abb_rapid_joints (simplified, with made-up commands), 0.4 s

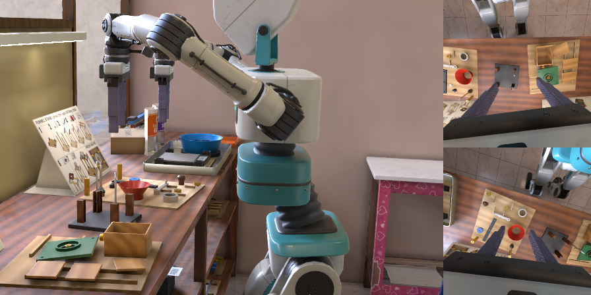R joints 125 65 -99 114 -67 105 51, 370 -300 276, 0 0 -100, 0 100 0, 67. L joints 126 13 -106 78 -55 91 -119, 461 38 302, 0 0 -100, 0 100 0, 107. Torso joints 321. Base. Camera 180 1709 573, 0 -98 -19, -100 -1 3
T_ROB_R: MoveAbsJ [125.5,64.7,-99.1,113.8,-66.5,104.7,51.1], v10, fine, tool0;
T_ROB_R: g_MoveTo 67.3;
T_ROB_L: MoveAbsJ [126.0,13.1,-105.7,78.5,-54.6,91.2,-118.9], v10, fine, tool0;
T_ROB_L: g_MoveTo 107.0;
Set_torso [321.4];
Set_base [0.0,0.0,0.0];

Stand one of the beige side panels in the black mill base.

T_ROB_R: MoveAbsJ [125.2,64.9,-99.3,114.2,-66.8,104.3,51.1], v10, fine, tool0;
T_ROB_R: g_MoveTo 24.3;
T_ROB_L: MoveAbsJ [122.3,25.4,-110.0,85.9,-60.9,87.7,-125.2], v300, fine, tool0;
